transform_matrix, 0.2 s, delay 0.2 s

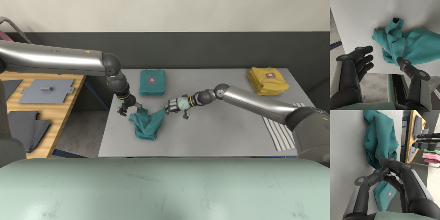R 478 -17 924, 1 81 -58, 0 58 81, 0, tips 0 0 140, 23 -3 142, 0 15 148, -23 -3 142. L 452 189 957, -1 0 -100, 0 -100 0, 55, tips 0 37 145, 23 -35 146, 0 -36 146, -23 -36 147. Base. Head 0 60. Camera 122 0 1548, 49 0 -87, 0 -100 0
right matrix: -1.000 0.003 0.011 0.478 0.011 0.581 0.814 -0.017 -0.003 0.814 -0.581 0.924; gripper: 0.000; thumb: 0.000 0.000 0.140; index: 0.023 -0.003 0.142; middle: 0.000 0.015 0.148; ring: -0.023 -0.003 0.142
left matrix: 1.000 -0.002 -0.005 0.452 -0.002 -1.000 0.001 0.189 -0.005 -0.001 -1.000 0.957; gripper: 0.055; thumb: 0.000 0.037 0.145; index: 0.023 -0.035 0.146; middle: 0.000 -0.036 0.146; ring: -0.023 -0.036 0.147
base: 0.000 0.000 0.000
head: 0.001 1.050

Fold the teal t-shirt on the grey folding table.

right matrix: -1.000 0.004 0.009 0.478 0.010 0.581 0.814 -0.023 -0.002 0.814 -0.581 0.924; thumb: 0.000 0.011 0.133; index: 0.023 -0.003 0.141; middle: 0.000 -0.004 0.141; ring: -0.023 -0.004 0.142
left matrix: 1.000 -0.002 -0.005 0.452 -0.002 -1.000 0.000 0.189 -0.005 0.000 -1.000 0.957; gripper: 0.056; index: 0.023 -0.036 0.146; middle: 0.000 -0.036 0.147
head: 0.002 1.047
